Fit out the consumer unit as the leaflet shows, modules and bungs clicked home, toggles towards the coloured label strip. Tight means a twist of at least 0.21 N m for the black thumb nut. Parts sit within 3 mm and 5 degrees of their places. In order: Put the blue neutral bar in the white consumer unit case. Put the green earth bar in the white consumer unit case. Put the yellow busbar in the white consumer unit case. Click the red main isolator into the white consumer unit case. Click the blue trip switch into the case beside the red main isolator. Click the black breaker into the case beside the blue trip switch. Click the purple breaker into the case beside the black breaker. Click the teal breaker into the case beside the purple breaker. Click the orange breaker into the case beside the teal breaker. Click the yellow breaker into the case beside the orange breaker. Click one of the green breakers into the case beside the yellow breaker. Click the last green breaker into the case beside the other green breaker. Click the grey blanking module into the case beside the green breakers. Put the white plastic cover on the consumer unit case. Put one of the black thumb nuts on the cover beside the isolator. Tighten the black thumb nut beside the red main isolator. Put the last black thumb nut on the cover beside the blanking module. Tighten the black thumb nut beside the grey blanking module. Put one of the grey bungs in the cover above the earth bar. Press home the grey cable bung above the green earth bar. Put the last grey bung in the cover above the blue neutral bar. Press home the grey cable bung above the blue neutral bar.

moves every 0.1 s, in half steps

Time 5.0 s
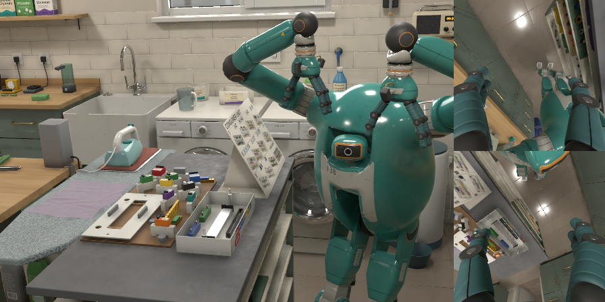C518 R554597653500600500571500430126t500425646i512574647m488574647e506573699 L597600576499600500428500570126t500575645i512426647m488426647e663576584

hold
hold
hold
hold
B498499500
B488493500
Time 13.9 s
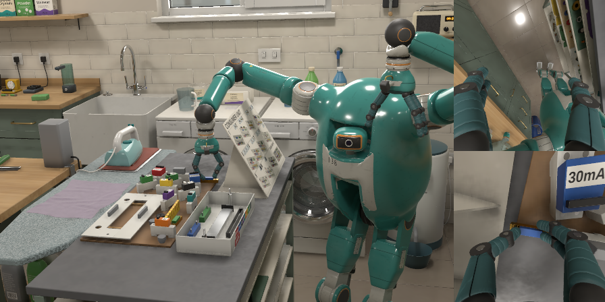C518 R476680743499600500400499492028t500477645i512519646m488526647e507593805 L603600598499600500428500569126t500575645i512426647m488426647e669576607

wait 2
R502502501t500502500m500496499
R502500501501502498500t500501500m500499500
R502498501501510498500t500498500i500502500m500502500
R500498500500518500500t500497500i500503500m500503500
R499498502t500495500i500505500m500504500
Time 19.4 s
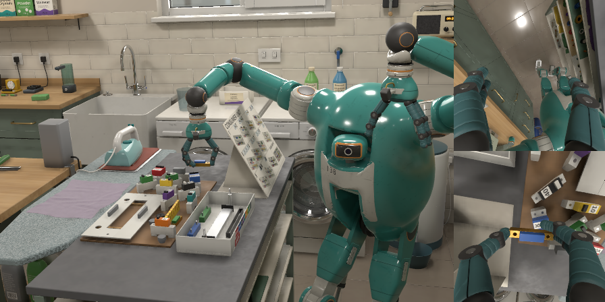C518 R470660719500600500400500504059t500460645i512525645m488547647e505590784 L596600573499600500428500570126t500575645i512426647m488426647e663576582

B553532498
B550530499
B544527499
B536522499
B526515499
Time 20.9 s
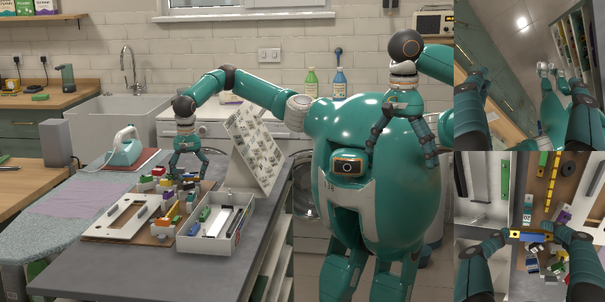C518 R462660687500600500400500505059t500460645i512525645m488547647e498590752 L588600541499600500429500570126t500575645i512426647m488426647e655576549

hold
B503501500
B511505500
B519509500
B519509500
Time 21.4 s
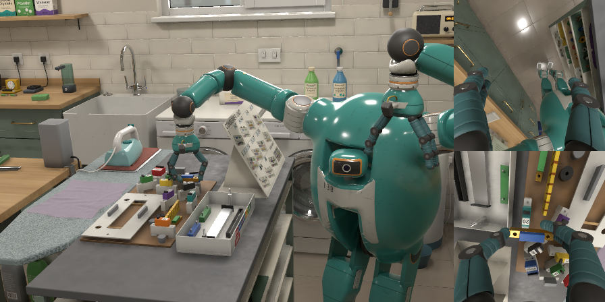C518 R461659683500600499400500505059t500460645i512525645m488547647e496590747 L587599537499600499429500570126t500575645i512426647m488426647e653576544

hold
hold
hold
hold
hold
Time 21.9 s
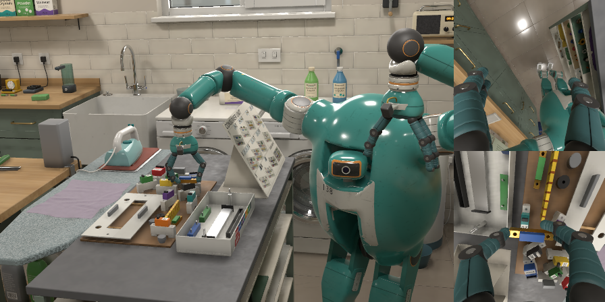C518 R460659681500600499400500505059t500460645i512525645m488547647e496590745 L586599535499600499429500570126t500575645i512426647m488426647e652576542

hold
hold
hold
hold
hold
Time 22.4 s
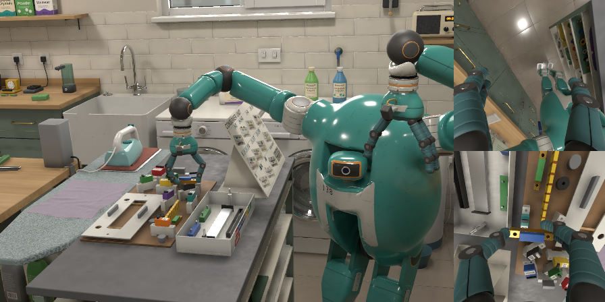C518 R460659680500600500400500505059t500460645i512525645m488547647e496590745 L586600534499600500429500570126t500575645i512426647m488426647e652576542

R502502485500492500500
R505504473500482500500 L500500500
R510506457500466500500
R514508443500450500500
R515510434500438500500
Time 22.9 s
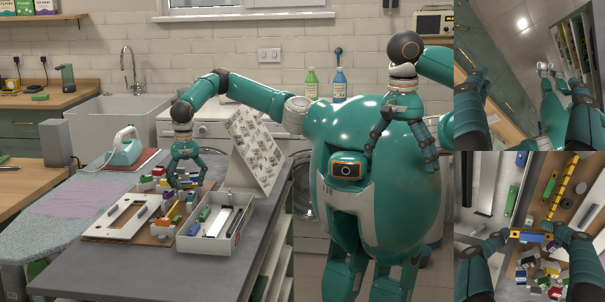C518 R462661671500600500402500480059t500460645i512525645m488547647e491592739 L586600534499600500428500570126t500575645i512426647m488426647e652576542

R514510431499430502500
R514508436499428502500
R514508438500428500500
R514510438500428500500
R514510436499428502500e475508445
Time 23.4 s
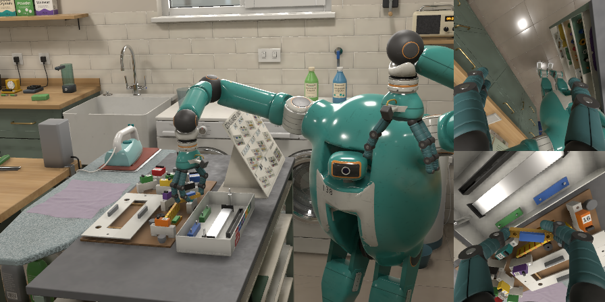C518 R465664653500600500435500424059t500460645i512525645m488547647e482596726 L586600534499600500429500570126t500575645i512426647m488426647e652576542

R514510436499430502500
R515510434500434500500
R514512438500446500500
R512516446498458499500
R508518467498476499500 L500500500
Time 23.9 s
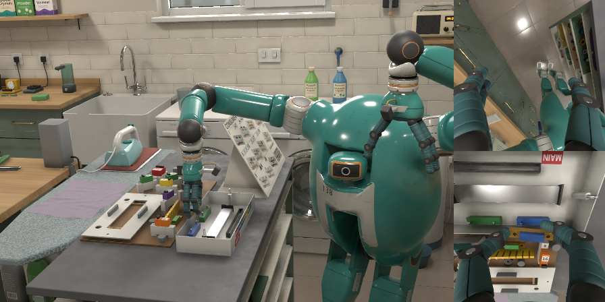C518 R469667638500600500481500402059t500460645i512525645m488547647e477599710 L586600534499600500429500570126t500575645i512426647m488426647e652576542

R504518486
R499510497499500502500
hold
hold
hold
hold
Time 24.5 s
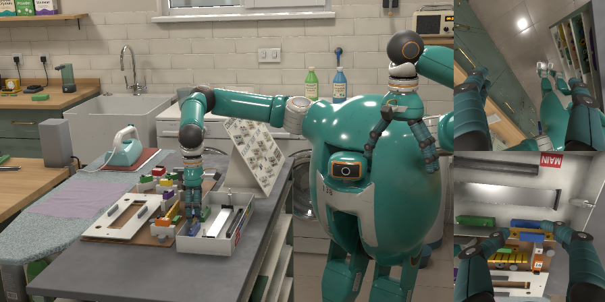C518 R469669635500600500488500401059t500460645i512525645m488547647e476601709 L586600534499600500429500570126t500575645i512426647m488426647e652576542

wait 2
R500502500
R500506500
R498510499502500501500
R497512501
R497512501502498501500
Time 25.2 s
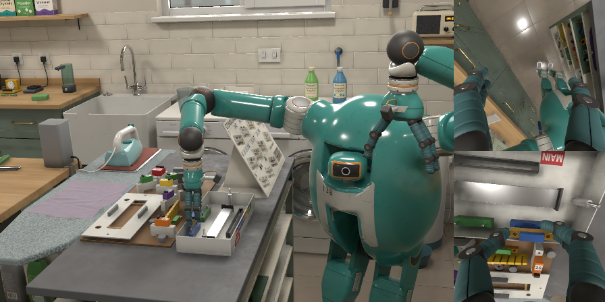C518 R469672635500600501488501401059t500460645i512525645m488547647e476601708 L586600534499600500429500570126t500575645i512426647m488426647e652576542

R496510502
R499510502
R499510502
R499512502
R497510501499500502500
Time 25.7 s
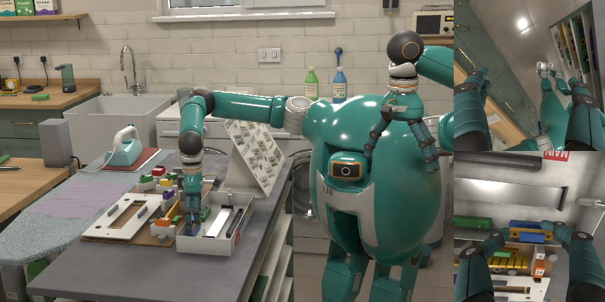C518 R468674635499600501489501401059t500460645i512525645m488547647e476603708 L586600534499600500429500570126t500575645i512426647m488426647e652576542

R498510499
R500510500
R500510500
R500508500
R500512500
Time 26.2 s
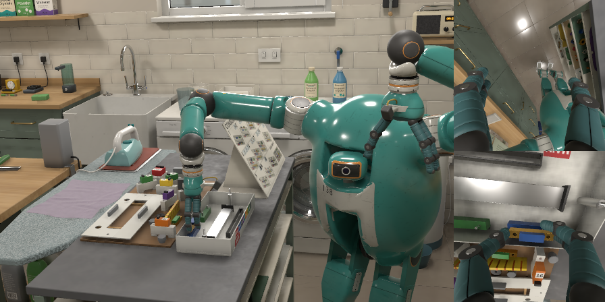C518 R468676635498600500489500401059t500460645i512525645m488546647e476603708 L586600534499600500428500570126t500575645i512426647m488426647e652576542

R500500500
hold
hold
hold
hold
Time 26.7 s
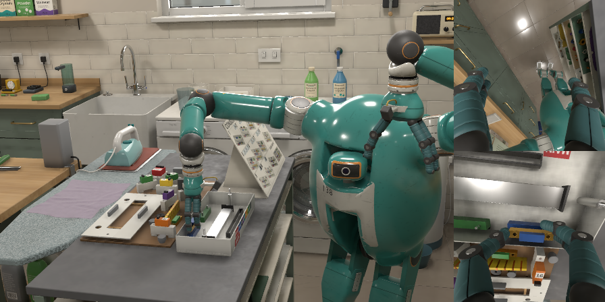C518 R468676635498600500489500401059t500460645i512525645m488546647e476603708 L586600534499600500429500570126t500575645i512426647m488426647e652576542

R500500500
R500498500
hold
R500496500
R500494500
R500494500
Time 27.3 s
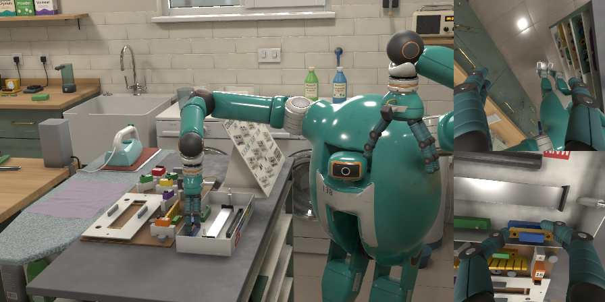C518 R468676635499600500489500401059t500460645i512525645m488546647e476603708 L586600534499600500429500570126t500575645i512426647m488426647e652576542

hold
L500500500
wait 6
R501500498502500501500
hold
hold
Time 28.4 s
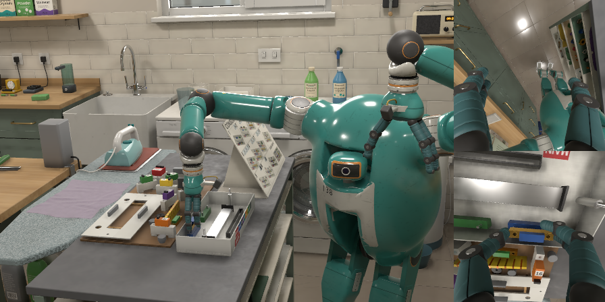C518 R468675635498600501489501401059t500460645i512525645m488546647e476603708 L586600534499600500428500570126t500575645i512426647m488426647e652576542

R500502500
R500504500
R500508500
R500508500
R502508501
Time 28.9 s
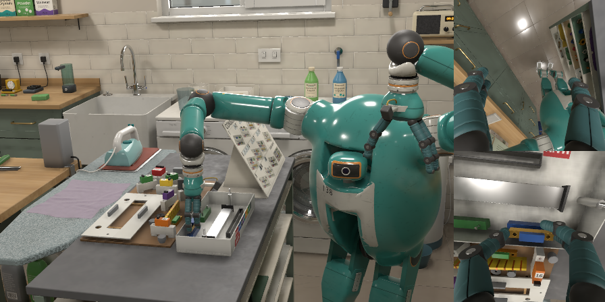C518 R468676635498600501489501401059t500460645i512525645m488546647e476604708 L586600534499600500429500570126t500575645i512426647m488426647e652576542

R502512501
R500500500
hold
hold
hold
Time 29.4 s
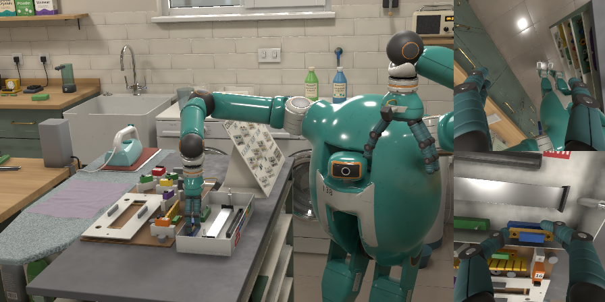C518 R468676635498600501489501401059t500460645i512525645m488546646e475604708 L586600534499600500429500570126t500575645i512426647m488426647e652576542

R500500500
hold
hold
R500498500
R500496500
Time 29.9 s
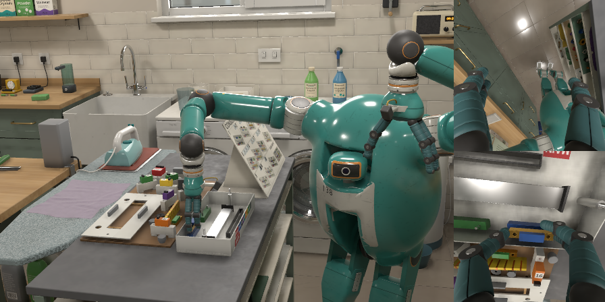C518 R468676635498600501489501401059t500460645i512525645m488546647e475604708 L586600534499600500429500570126t500575645i512426647m488426647e652576542

R500494500
R500494500
hold
hold
L500500500
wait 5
R500500500498500499500
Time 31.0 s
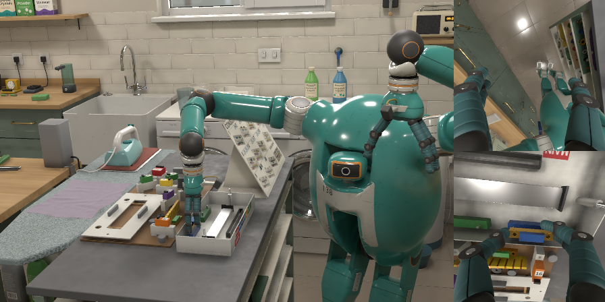C518 R468675635498600501489501401059t500460645i512525645m488546647e476603708 L586600534499600500428500570126t500575645i512426647m488426647e652576542

hold
R500500500498500499500
hold
R500504500
R500510500
